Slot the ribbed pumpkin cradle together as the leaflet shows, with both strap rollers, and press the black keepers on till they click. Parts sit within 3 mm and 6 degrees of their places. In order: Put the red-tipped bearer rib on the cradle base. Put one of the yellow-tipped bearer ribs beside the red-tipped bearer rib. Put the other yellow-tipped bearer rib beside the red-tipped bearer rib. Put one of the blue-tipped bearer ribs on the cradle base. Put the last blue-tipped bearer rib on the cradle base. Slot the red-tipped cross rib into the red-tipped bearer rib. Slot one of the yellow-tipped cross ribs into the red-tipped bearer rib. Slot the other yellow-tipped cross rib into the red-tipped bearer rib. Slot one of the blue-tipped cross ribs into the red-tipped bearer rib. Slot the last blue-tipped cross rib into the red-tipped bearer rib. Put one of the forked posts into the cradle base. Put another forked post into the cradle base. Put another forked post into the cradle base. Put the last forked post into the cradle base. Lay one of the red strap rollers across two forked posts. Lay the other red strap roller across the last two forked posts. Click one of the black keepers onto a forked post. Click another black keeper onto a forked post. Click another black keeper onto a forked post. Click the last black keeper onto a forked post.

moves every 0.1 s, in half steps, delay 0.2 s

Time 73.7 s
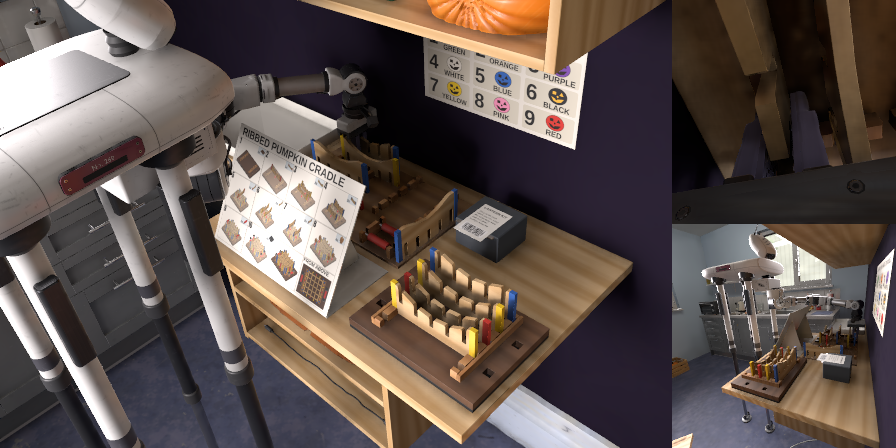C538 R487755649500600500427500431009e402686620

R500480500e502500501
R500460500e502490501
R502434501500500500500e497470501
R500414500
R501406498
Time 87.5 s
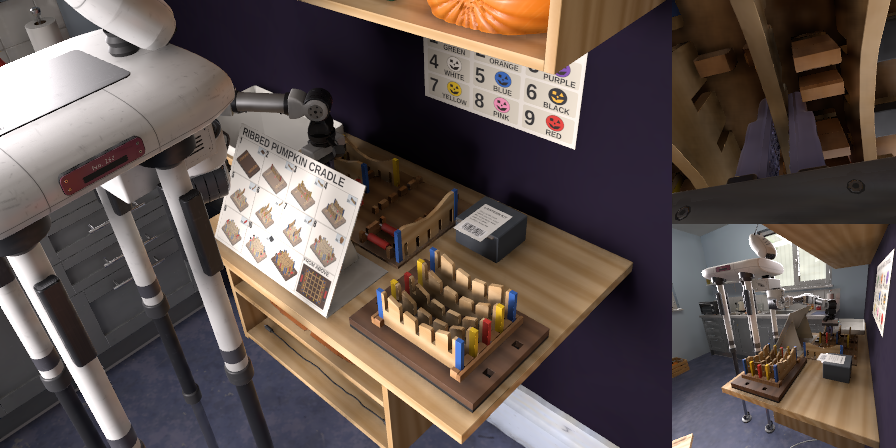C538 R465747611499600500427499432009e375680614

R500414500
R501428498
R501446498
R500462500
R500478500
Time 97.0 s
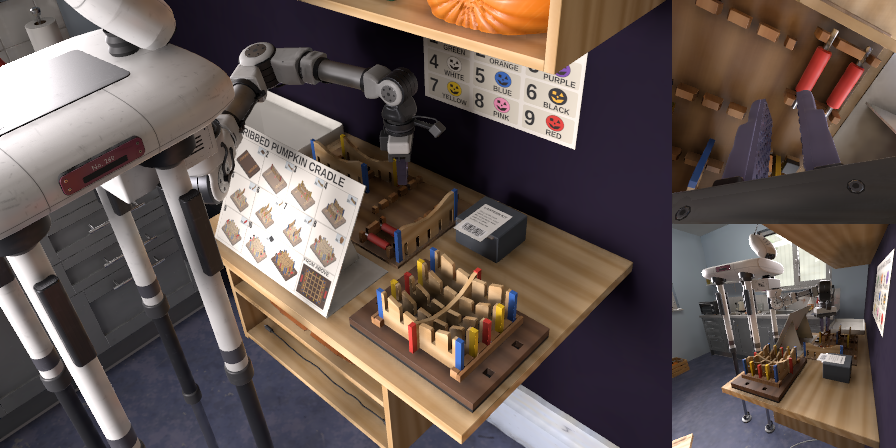C538 R510721572499600500478500402021e432666616

R464502603502532501500
R464502603500534500500
R464500603500534500500
R463500602500532500500
R464502598502532501500
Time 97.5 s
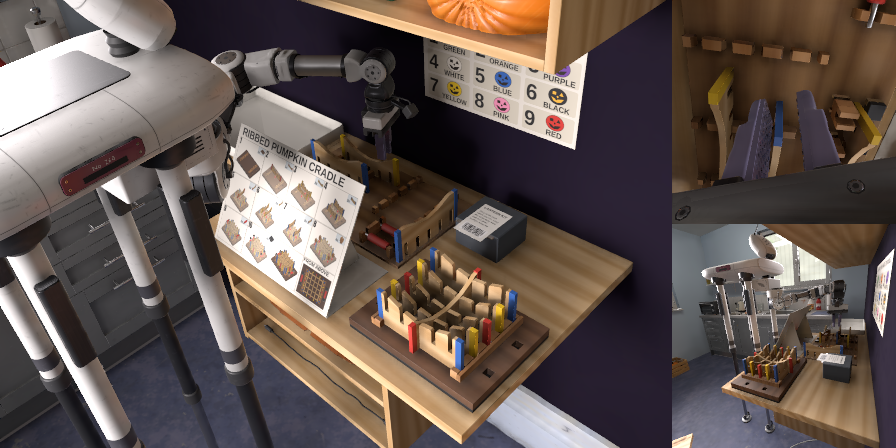C538 R501721599499600500450499413021e414670619

R469502594502530501500
R472500582500526500500
R476500566500520500500
R484500546503514499500
R489500530502510501500
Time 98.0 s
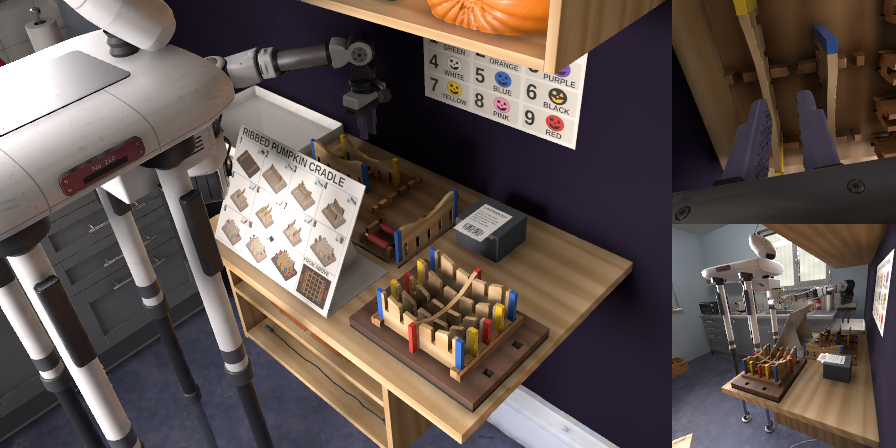C538 R492722622499600499430499429021e403673620

R495500515500506500500
hold
hold
hold
R499518511
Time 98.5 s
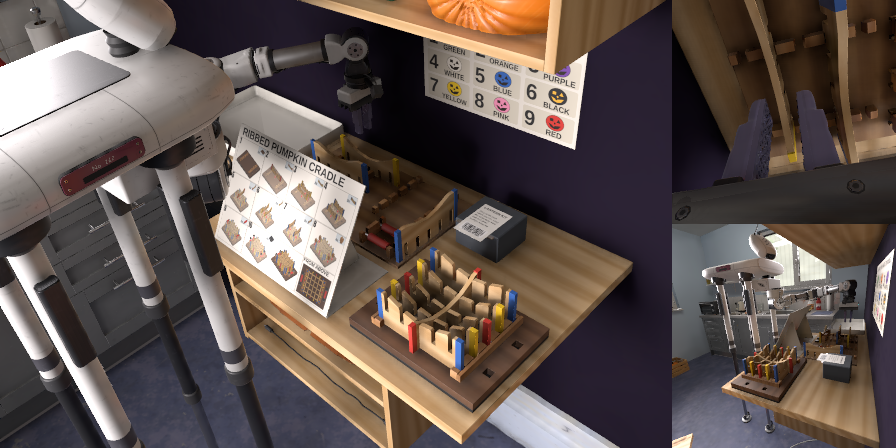C538 R491722626499600500427499432021e402673620

R496540522
R492564530
R492578530
R494584521
R496582512
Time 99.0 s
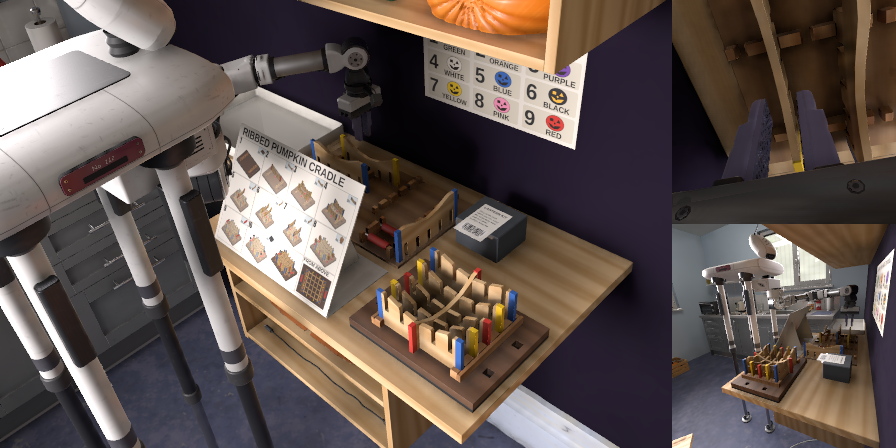C538 R490734632499600500427499432021e401679620

R500576504
R500568500e503538499
R500550500e501534498
R500534500e503520499
R500516500
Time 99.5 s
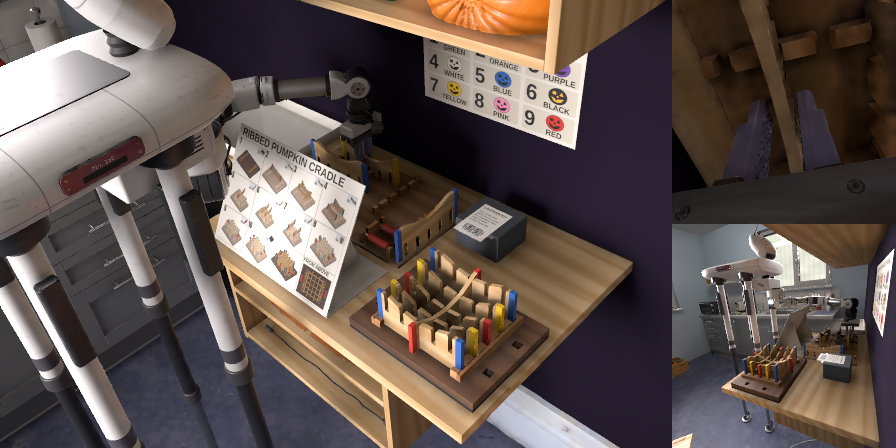C538 R489753633499600500427499432021e401689620

hold
hold
R500500500500500500480
hold
hold
hold
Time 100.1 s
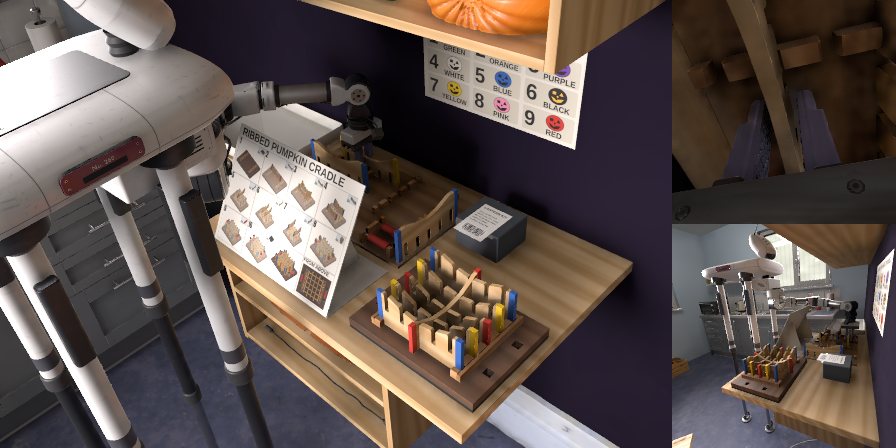C538 R489755633499600500427499432021e401690620

hold
hold
R500496500
R500480500
R500460500
R500434500
